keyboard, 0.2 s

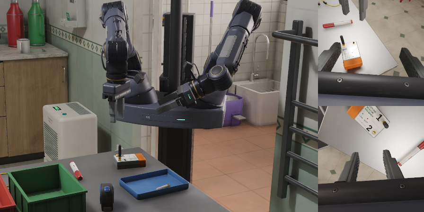R -129 519 1700, 0 100 1, -41 1 -91, 40. L 18 489 1743, -88 47 4, 4 0 100, 102. Camera 1504, 1 27 96, 100 -2 0

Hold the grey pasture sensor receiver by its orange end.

R> d6 f11 s16 e7 L> a16 f41 s16 q6 j1
